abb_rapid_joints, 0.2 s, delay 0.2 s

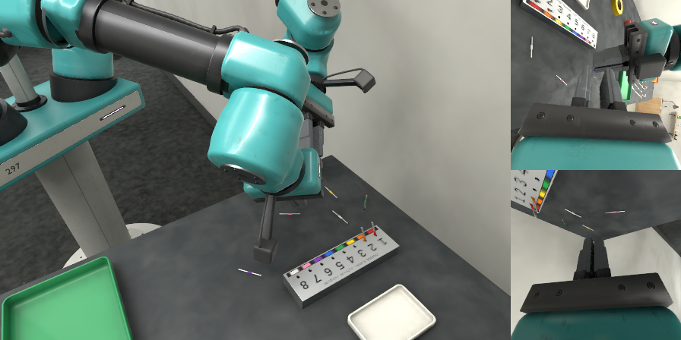R joints -13 69 44 13 66 72, 814 -9 99, -1 54 -84, -90 -37 -22, 2. L joints -5 54 72 57 36 -50, 795 53 134, 43 -75 -50, -32 -65 69, 17. Camera 995 -351 467, -46 62 -64, 83 56 -6
T_ROB_R: MoveAbsJ [-12.8,68.6,44.3,13.5,65.7,71.5], vmax, fine, tool0;
T_ROB_R: g_MoveTo 2.0;
T_ROB_L: MoveAbsJ [-4.9,53.8,71.6,57.3,35.8,-50.3], vmax, fine, tool0;
T_ROB_L: g_MoveTo 16.9;

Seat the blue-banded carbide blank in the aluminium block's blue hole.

T_ROB_R: MoveAbsJ [-12.8,68.6,44.3,13.5,65.7,71.6], vmax, fine, tool0;
T_ROB_R: g_MoveTo 0.0;
T_ROB_L: MoveAbsJ [-5.4,55.1,70.4,57.4,35.5,-50.0], vmax, fine, tool0;
